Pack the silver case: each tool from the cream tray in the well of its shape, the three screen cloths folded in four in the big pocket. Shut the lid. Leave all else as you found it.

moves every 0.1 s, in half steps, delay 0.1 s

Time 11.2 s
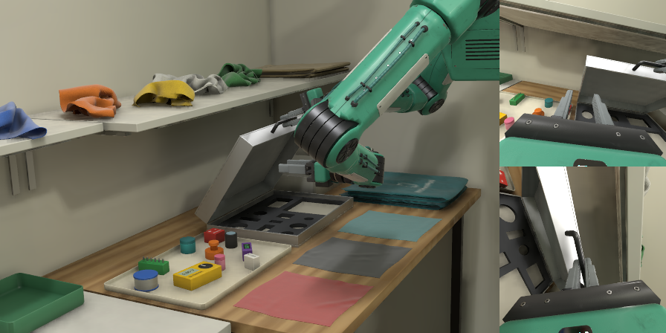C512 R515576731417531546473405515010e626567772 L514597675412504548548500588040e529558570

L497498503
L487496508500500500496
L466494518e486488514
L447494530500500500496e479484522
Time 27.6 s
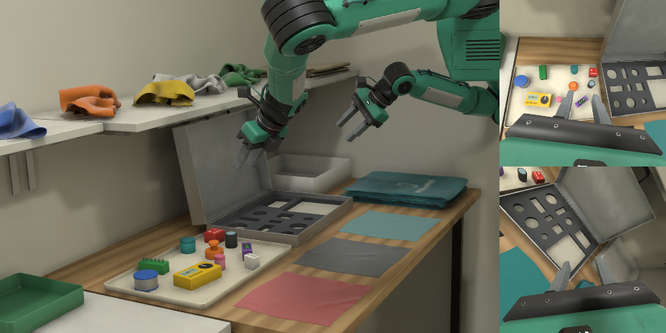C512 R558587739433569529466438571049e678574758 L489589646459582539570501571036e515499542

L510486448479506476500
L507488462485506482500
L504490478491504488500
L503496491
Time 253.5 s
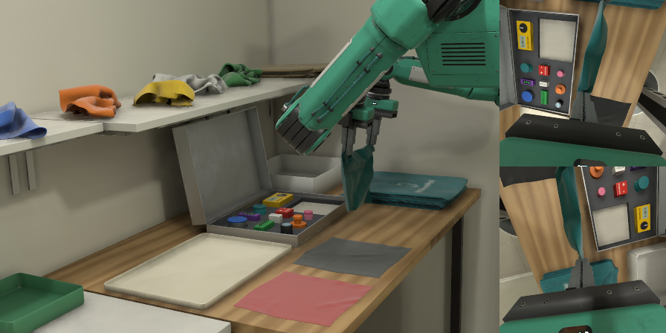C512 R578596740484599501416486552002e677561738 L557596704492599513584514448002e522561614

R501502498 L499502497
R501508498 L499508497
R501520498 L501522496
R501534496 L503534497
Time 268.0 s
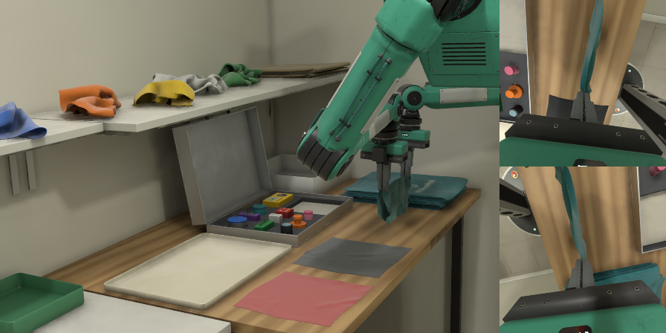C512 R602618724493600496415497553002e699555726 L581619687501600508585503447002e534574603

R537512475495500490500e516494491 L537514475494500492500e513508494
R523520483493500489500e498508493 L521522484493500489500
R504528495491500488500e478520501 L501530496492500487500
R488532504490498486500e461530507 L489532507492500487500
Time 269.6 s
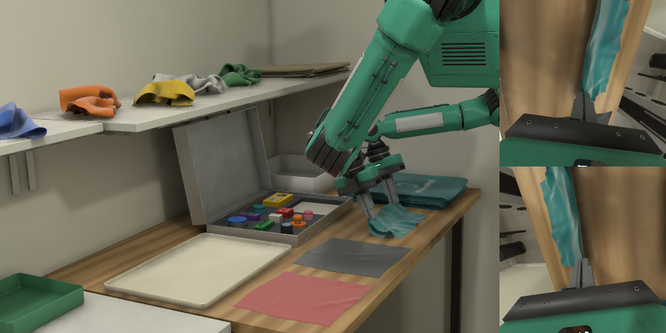C512 R591639731529592474422538549002e665572730 L570640694536592486578462451002e537572612

R474518514493500489500 L474518514493500489500
R476516513495500490500 L476516513494500492500
R484510509 L485510507498500495500
R492504504499500497500 L492504504499500497500
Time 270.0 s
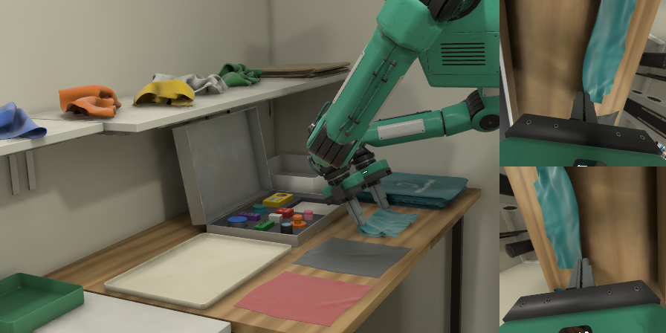C512 R585644734535588469425546547002e655574730 L565644698543588481575454453002e539569619

hold
L501498498
hold
hold
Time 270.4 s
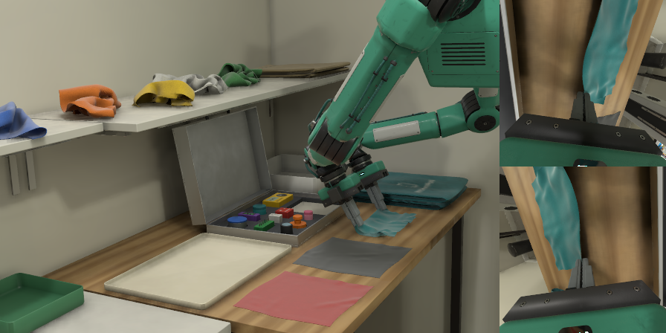C512 R585644735536588469425547547002e654574730 L564645698543588481575453453002e539568619

L501498498500500500518
hold
hold
R501498498
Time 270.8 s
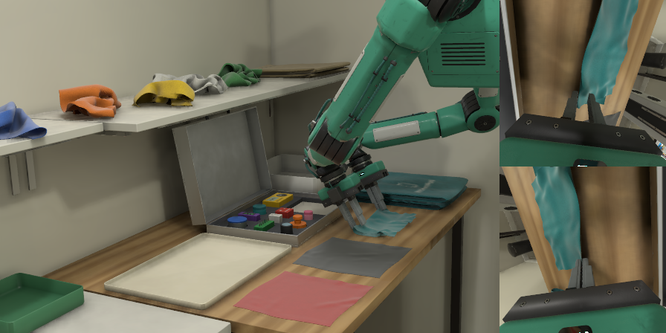C512 R585644735536588469425547547002e654574730 L564645698543588481575453453020e539568620

L499496497
L499494497
L494486500
L490476503
L486468504
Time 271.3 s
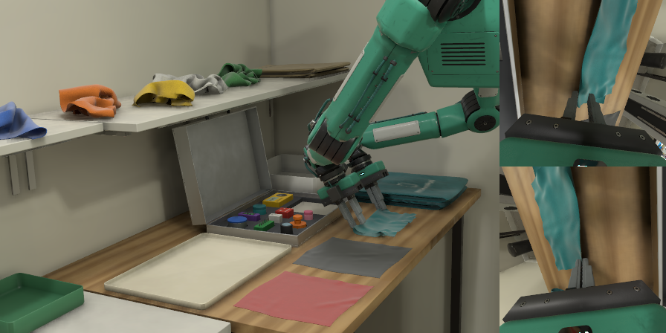C512 R585644735536588469425547547002e654574730 L564644698543588481575453453020e539568619

L486466504500498500500
L493470502499490502500
L503478497498482506500
L513488494497476509500
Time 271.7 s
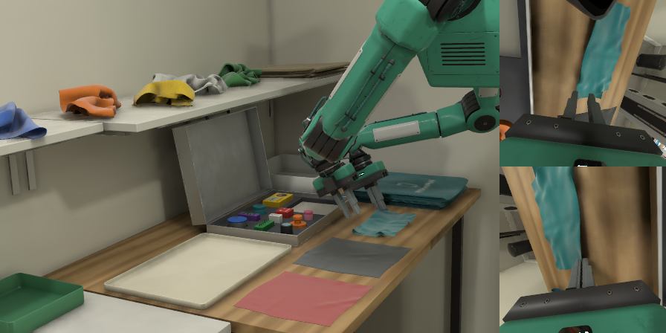C512 R585644735536588469425547547002e654574730 L561637700543589483578454457020e535568617

L520492492496470511500
L522496491494466511500
L522498491494466511500
L524498492496466511500e505514480
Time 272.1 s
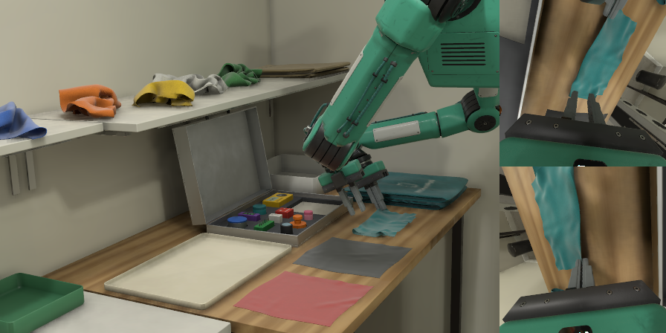C512 R585644735536588469425547547002e654574730 L564636699540591488588459475020e536571613

L522496491496466511500
L522498491497466509510
L522498491495466509500
L522496491494466511500
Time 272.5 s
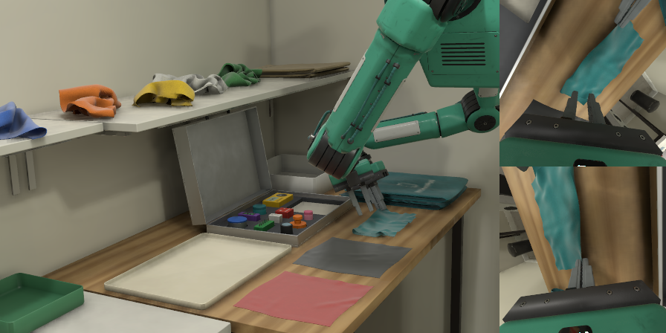C512 R585644735536588469425547547002e654574730 L569635697534594494594466500023e538574609

L522496491496466511500
L522498491496466511500
L521498488494466511500
L523496489494466511500
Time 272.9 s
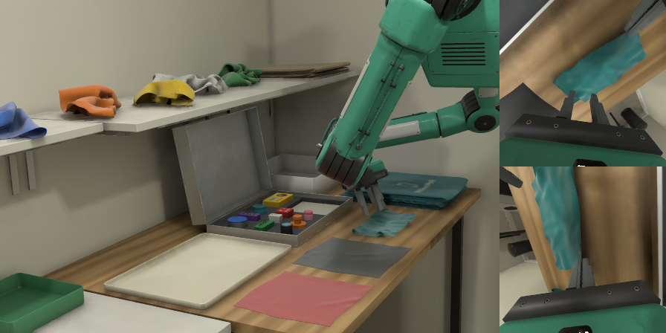C512 R585644735536588469425547547002e654574730 L574635696527596498593474525030e542578605

L523496489496466511500
L523498489496466511500
L521498488494466511500
L520496490494466511500
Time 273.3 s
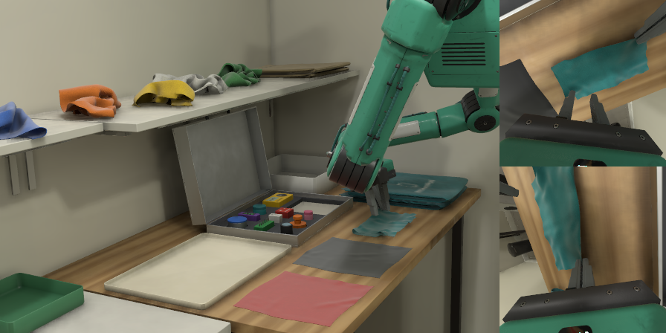C512 R585644735536588469425547547002e654574730 L579635694519598501585483549030e547581603

L520496490496468511500
L523500489496466511500e518504502
L522504486496466511500e504498506
L518510485494468511500e497496509
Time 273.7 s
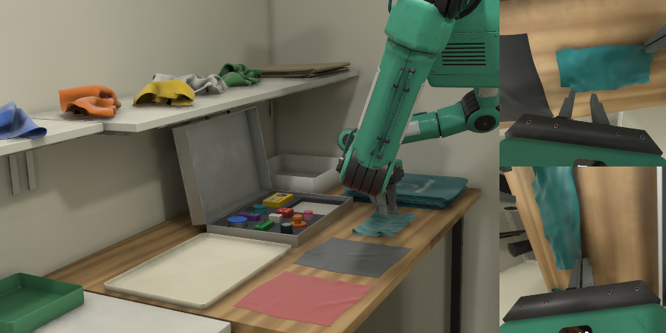C512 R585644735536588469425547547002e654574730 L583634692511599501571492570030e553583602

L515514486494470511500e494496511
L512514489497478508500e497496509
L509508493499488504500e501498504
L504502495499494502500
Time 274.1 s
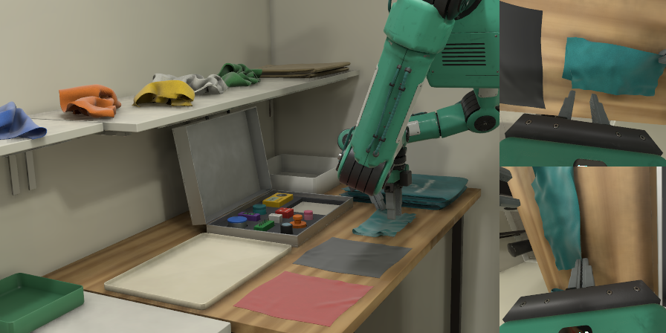C512 R585644735536588469425547547002e654574730 L587637690504600499555499583030e552582603

L501500496
hold
hold
L501500498e494496504
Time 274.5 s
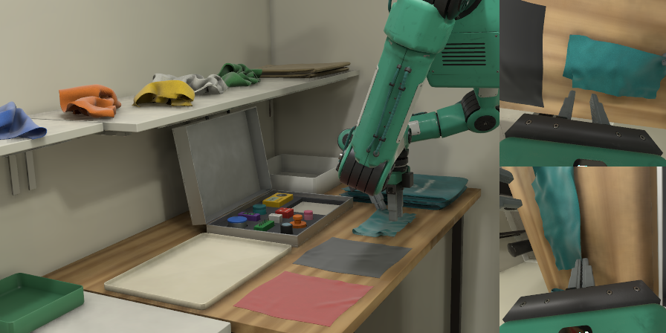C512 R585644735536588469425547547002e654574730 L587638690503600498553500585030e553582603

L503504499500502500500e487492508
L503514499e486490510
L500522500500504500500e488492511
L500528500e495496509
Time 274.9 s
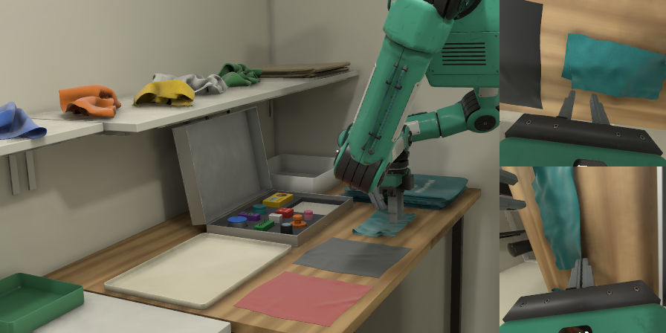C512 R585644735536588469425547547002e654574730 L587640690503600498554500584030e551581605

L502528501500504500500
L503522499
L503516499
L501508498e497496503
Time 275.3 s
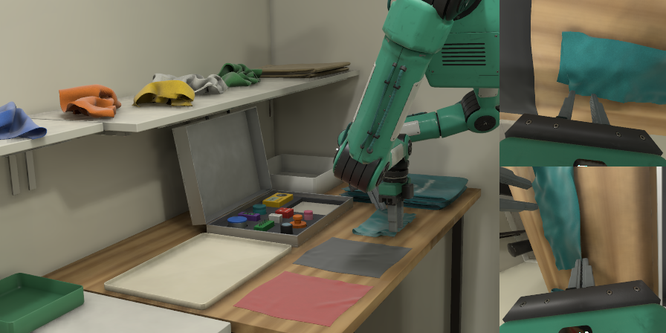C512 R585644735536588469425547547002e654575730 L587646690503600498556500583030e551581606

L501504498e489492507
hold
hold
hold
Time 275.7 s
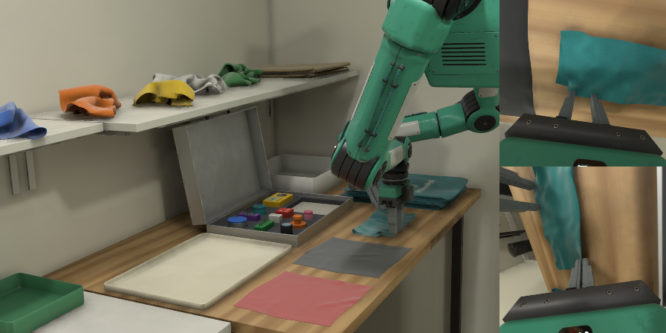C512 R585644735536588469425547547002e654574730 L587647690503600498556500583030e549580607

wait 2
L499502497
L501504498
L501504498
L501504498
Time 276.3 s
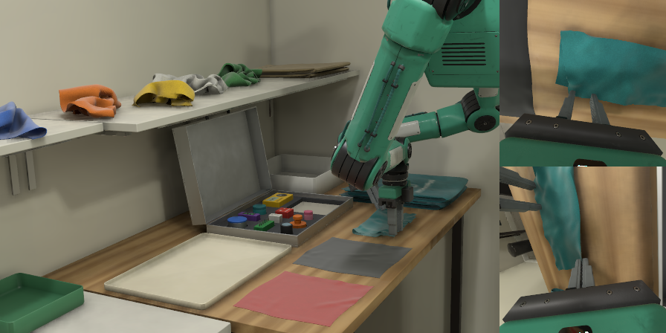C512 R585644735536588469425547547002e654574730 L587648690503600498556500583030e550580607

L501504496
L501506496500500500496
hold
L499504496
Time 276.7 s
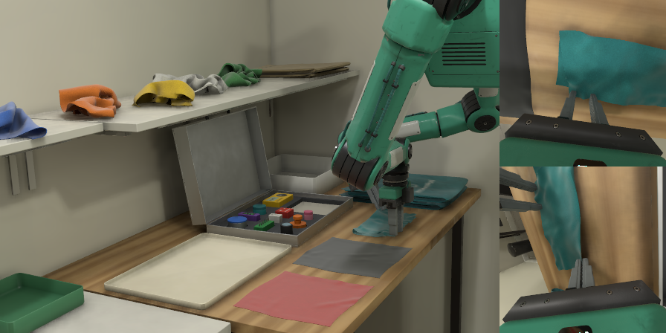C512 R585644735536588469425547547002e654574730 L587648690503600498556500583026e550580606

L499504496
L499504496500500500496
hold
L499504496500500500496
hold
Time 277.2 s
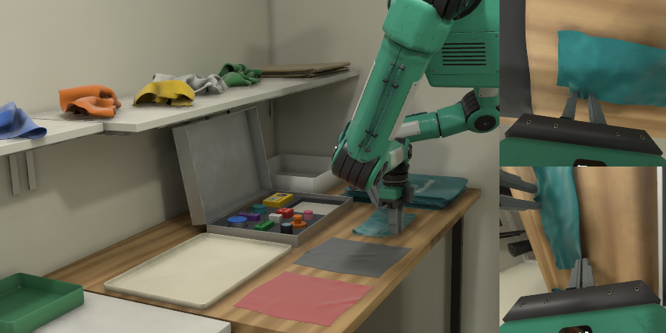C512 R585644735536588469425547547002e654574730 L587648690503600499556499583022e550580606

L499504496498500499496
hold
L499504496500500500493
L499504496500500500493
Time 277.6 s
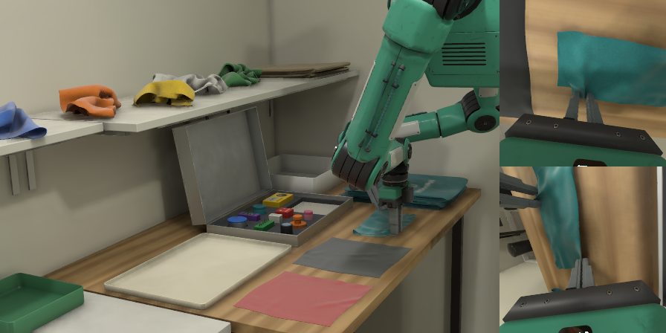C512 R585644735536588469425547547002e654574730 L587648691503600498556500583014e550580606

L499504496500500500495
hold
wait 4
L499500497
L499500496497500501500
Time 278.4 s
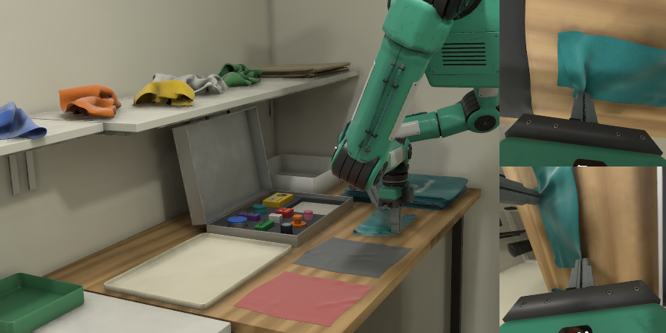C512 R585644735536588469425547547002e654574730 L587648690503600499556499583002e550580606

L499494497
L499486497
L496480499
L496480501
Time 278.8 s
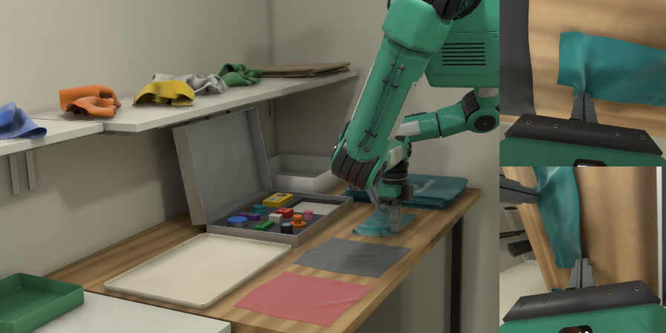C512 R585644735536588469425547547002e654574730 L587646690503600498556500583002e549580606

L491482501500502500500
L489486502500506500500
L485492501500508500500
L482498502500508500500
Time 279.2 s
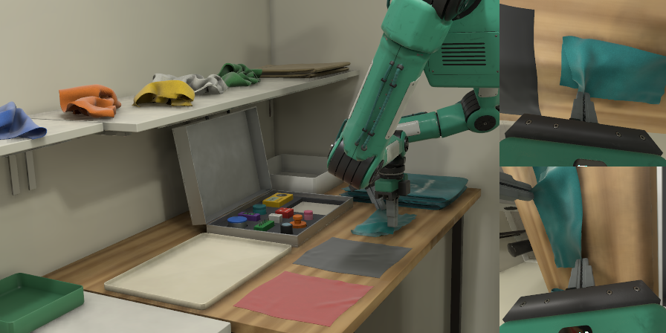C512 R585644735536588469425547547002e654574730 L585643691503600498558500581002e548579607

L482498502500508500500
L485498501500506500500
L490498499500504500500
L494500498
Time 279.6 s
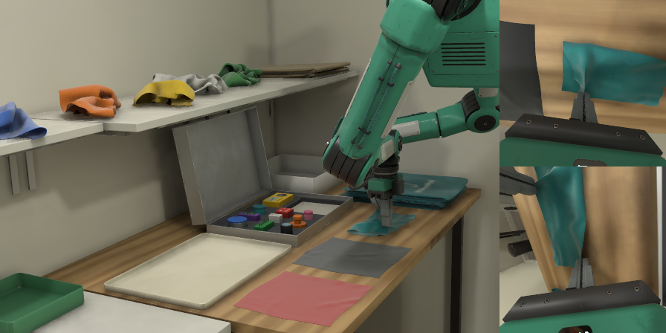C512 R585644735536588469425547547002e654574730 L581643692503600497562500578002e545578607

L499500497499502502500
hold
L501498498
hold
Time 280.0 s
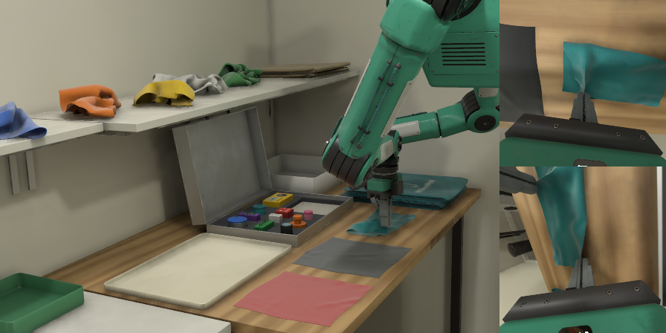C512 R585644735536588469425547547002e654574730 L581643692502600497563501578002e545578608

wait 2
L501500498
L501504496
L499508496501500498500
L500512494
L500514494
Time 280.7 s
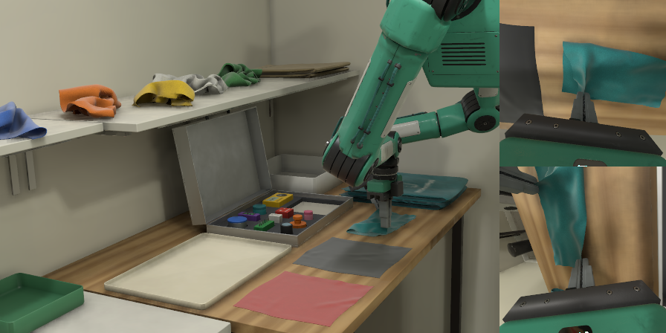C512 R585644735536588469425547547002e654574730 L581644692502600497563501578002e545578607

L500512494502500501500
L499508496
L499504496
L501502498
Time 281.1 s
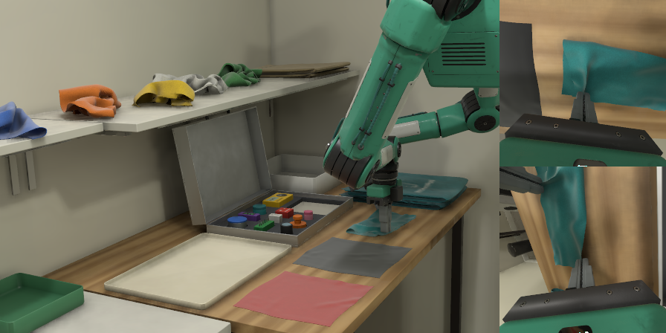C512 R585644735536588469425547547002e654574730 L581647691503600498563500578002e546579606

hold
hold
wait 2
L499500497
hold
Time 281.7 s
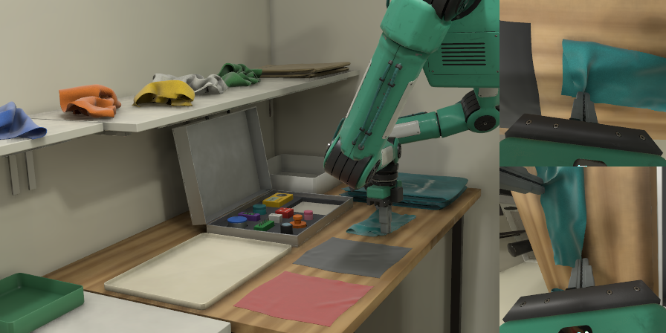C512 R585644735536588469425547547002e654574730 L581648691503600498563500578002e546579606

L501500498
L499500496500500500511
L495500490
L494500487500500500510
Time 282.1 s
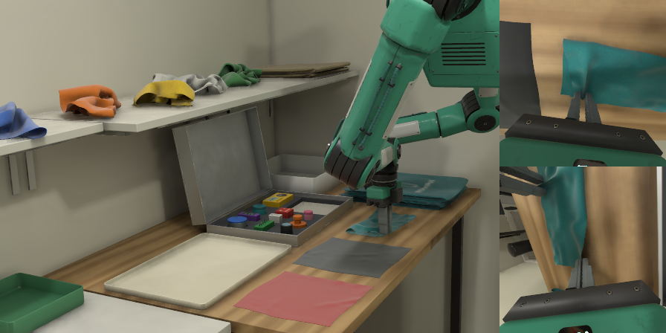C512 R585644735536588469425547547002e654574730 L580648691503600498563500578013e546579606

L495500490
L494500492500500500507
L494500492
L496500492
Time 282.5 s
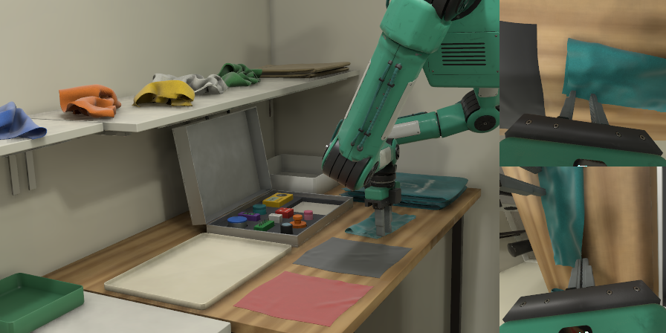C512 R585644735536588469425547547002e654574730 L579648689503600498563500578027e545579605

hold
hold
hold
R501496498500500500518
R501496498502498501500 L499500497502500501500
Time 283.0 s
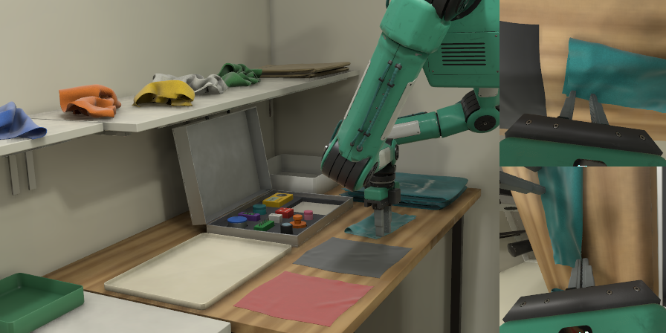C512 R585644735536588469425547547002e654574730 L579648689503600498563500578027e544579604

R498494499 L499498497
R498492499 L501496496
R494482504 L501488498
R491472507e491486520 L501480498
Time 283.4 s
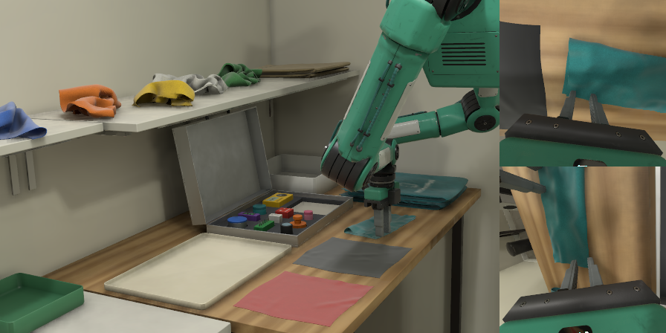C512 R584643735536588470425546547020e654574731 L578648688502600498563500578027e544579603

R487466508500502500500e491478533 L501474498
R488466504501506498500e492474535 L499474496500502500500
R491472497504514499500e499478527 L495474490500508500500
R494482487506520500500e509490512 L490478481500514500500
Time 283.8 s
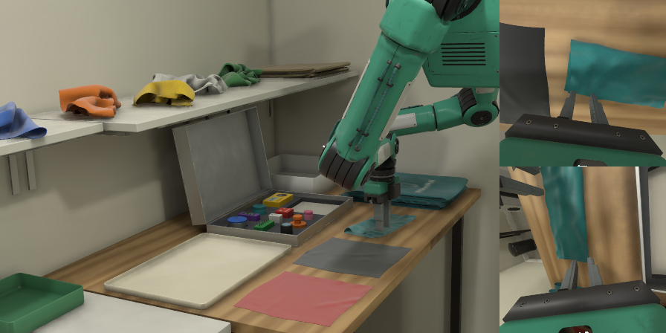C512 R582636737535588469427547549020e653569738 L578643688503600498564500577027e542578603

R497490478508526501500 L483484471502520501500
R499494474511532500500 L477490462502526501500
R499494472513534500500 L474492459502530501500
R499496472513534500500 L473492456503532499500
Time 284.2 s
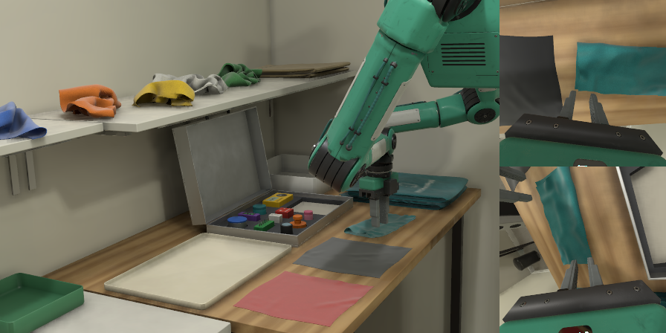C512 R581635734530590469437543564020e656570736 L575640683502600499574499568027e536578598

R500496475511534500500 L473492456503532499500
R499496474511534500520 L472494458502530501513e454482469
R499496474513534500500 L473494456502530501500
R501498473513534500500 L473492456502532501500
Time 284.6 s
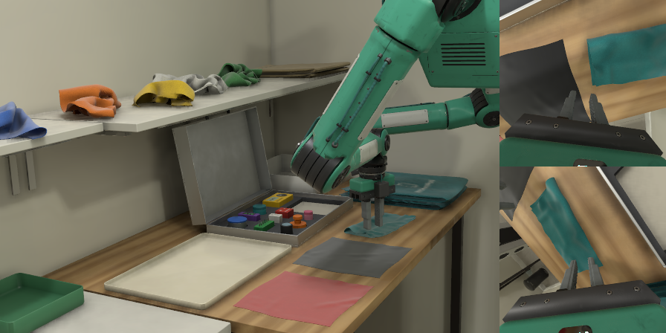C512 R581634728521593471458535584040e662572731 L568639673502600501589498546040e524574589

R500496475512534502500 L474492455502532501500
R499496474510534501500 L473494456502532501500
R500496475511534500500 L473494456502532501500
R500496475513534500500 L473494456502532501500
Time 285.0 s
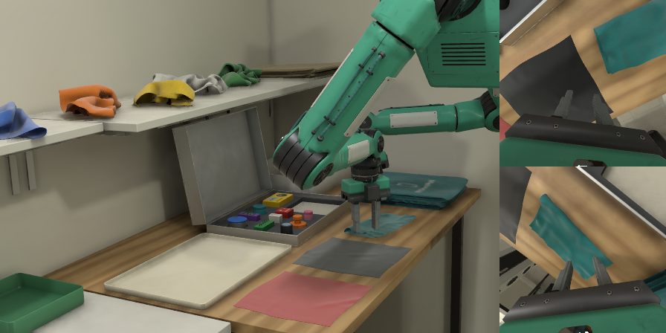C512 R580634723514596474478528593040e666574727 L563637665502600502596498526040e518571583

R499496474513534500500 L471492456502532501500
R500496475511534500500 L473492456502530501500
R500496475511534500500e510518459 L473492456502530501500e461468465
R500496475513534500500 L473494456502532501500
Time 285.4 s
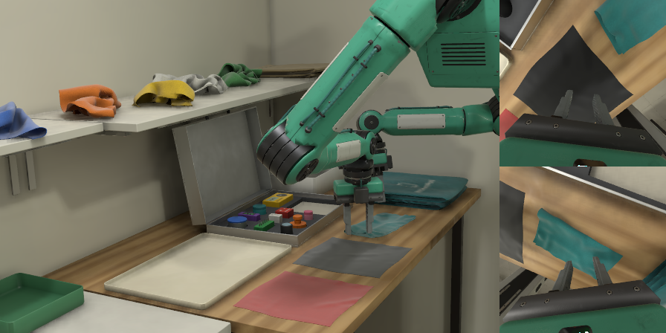C512 R580633718507598480506519598040e670578718 L556636655502600503600498500040e509565573

R500496475513534500500 L473494456504532501500
R502496477513534500500 L474494455502532501500
R502498477513534500500 L473492456502532501500
R503500480513534500500 L473492456502532501500
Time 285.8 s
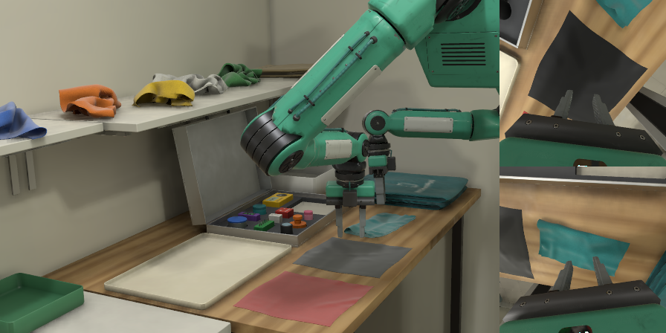C512 R580633713503599488531510595040e672581709 L550635646502600505597499476040e502558564

R503502484511532500500 L475494457502530501500
R503504491511534500500 L475494457502530501500
R504506495511532500500 L477494462502528501500
R505506498510526501500 L481496470502522501500
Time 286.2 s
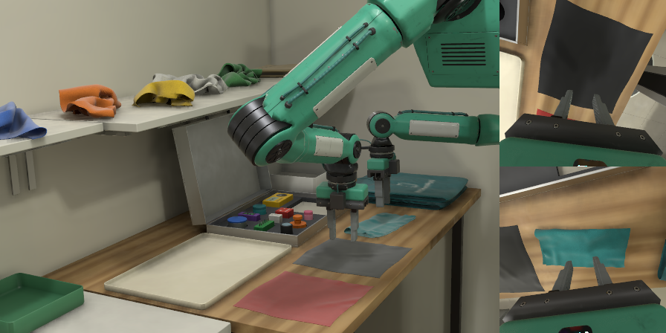C512 R581633710501600495551504586040e673583703 L545634638503600506590500457040e498553558

R504504499506516500500 L490496481500514500500
R503500499504508501500 L495496490500508500500
R500500500502504501500
L501500498
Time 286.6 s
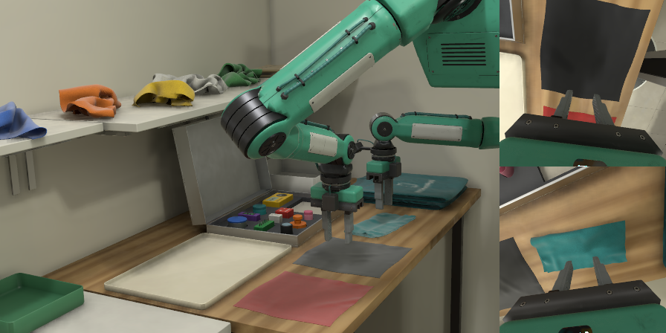C512 R581634710500600500562500578040e674584699 L542633633504600506584500446040e496549553

hold
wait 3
R502498501
L502500501
hold
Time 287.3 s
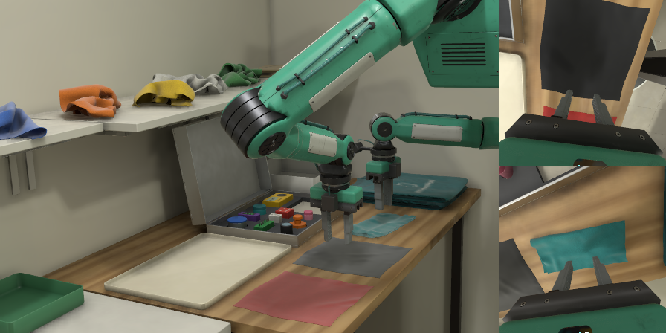C512 R581634710500600500563500578040e674584698 L542633633504600506584500446040e496549553

hold
L503498499
hold
R503500499
R503504499
R500514500
